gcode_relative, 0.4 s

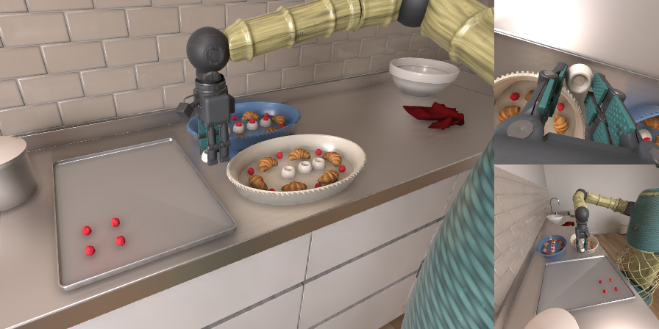R 695 20 92, 1 -1 -100, 99 -16 1, 37. Base. Camera 107 366 475, 68 -51 -53, -60 -80 1

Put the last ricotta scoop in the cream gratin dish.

G91 G1 X-49.7 Y-79.7 Z-1.3 A0.0 B0.0 C0.0 S37.0
